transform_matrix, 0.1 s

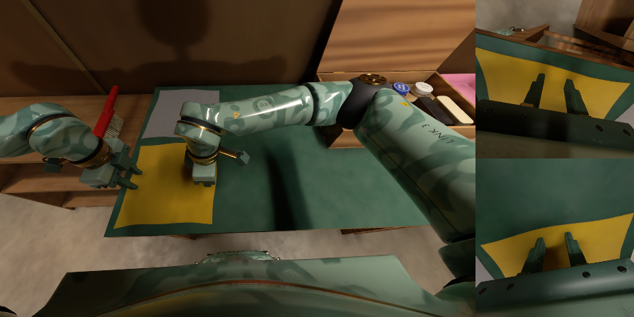R 391 74 777, -2 10 -99, -100 0 2, 34. L 393 282 777, -2 -10 -100, 100 -1 -2, 34. Base. Head -3 60. Camera 206 -3 1197, 50 -2 -87, -5 -100 0
right matrix: 0.000 -1.000 -0.023 0.391 -0.995 -0.002 0.101 0.074 -0.101 0.023 -0.995 0.777; gripper: 0.034
left matrix: 0.006 1.000 -0.019 0.393 0.995 -0.007 -0.097 0.282 -0.097 -0.018 -0.995 0.777; gripper: 0.034
base: 0.000 0.000 0.000
head: -0.046 1.049

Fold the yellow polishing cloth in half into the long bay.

right matrix: 0.000 -1.000 -0.023 0.391 -0.995 -0.003 0.101 0.074 -0.101 0.023 -0.995 0.774
left matrix: 0.005 1.000 -0.019 0.393 0.995 -0.007 -0.097 0.282 -0.097 -0.018 -0.995 0.775
head: -0.046 1.047
